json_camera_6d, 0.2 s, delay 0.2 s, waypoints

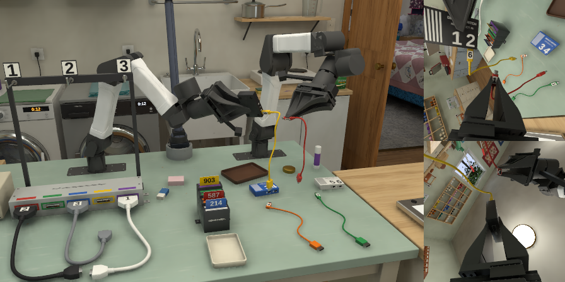R 102 -91 1078, 68 -14 -72, 44 -70 55, 18. L 215 -70 1078, -52 83 -22, 55 51 66, 10. Camera 586, 0 -93 -36
{"right": {"position": [0.102, -0.091, 1.078], "rotation": [0.585, 0.696, 0.418, 0.442, -0.705, 0.555], "gripper": 0.018}, "left": {"position": [0.215, -0.070, 1.078], "rotation": [-0.658, -0.220, 0.720, 0.548, 0.515, 0.659], "gripper": 0.010}}

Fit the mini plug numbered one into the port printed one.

{"right": {"position": [0.102, -0.092, 1.079], "rotation": [0.585, 0.702, 0.407, 0.453, -0.699, 0.554], "gripper": 0.013}, "left": {"position": [0.176, -0.112, 1.044], "rotation": [-0.669, -0.235, 0.705, 0.418, 0.666, 0.618], "gripper": 0.000}}
